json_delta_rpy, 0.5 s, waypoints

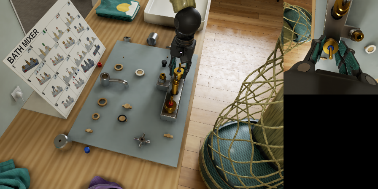R 497 -167 86, -1 -1 -100, 80 -61 0, 39. Camera 845 462 797, -18 -60 -78, -96 29 0

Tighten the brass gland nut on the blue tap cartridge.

{"arm": {"position": {"x": -1.7, "y": 0.6, "z": -1.8}, "rotation": {"roll": 0.1, "pitch": -0.8, "yaw": -61.4}, "grip": 0.26}}
